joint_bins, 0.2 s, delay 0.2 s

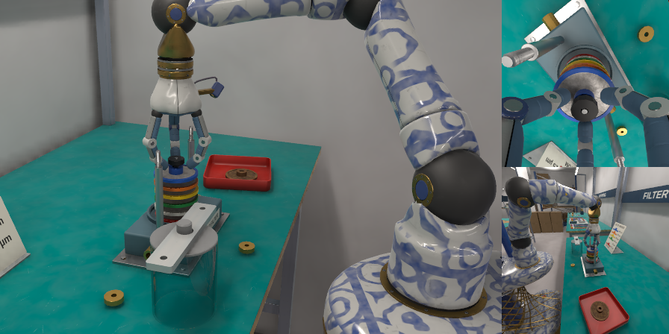R joints 75 43 79 94 -43 80 -91, 476 -192 161, 0 0 -100, -17 99 0, 38, tips 0 -27 146, 24 13 146, -23 13 146. Torso joints 421. Base. Camera 393 639 475, -6 -93 -36, -100 4 5

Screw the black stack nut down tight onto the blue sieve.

129 138 139 129 118 136 79 51 128 130 128 126 127 128 130 127 128 128 128 128 128
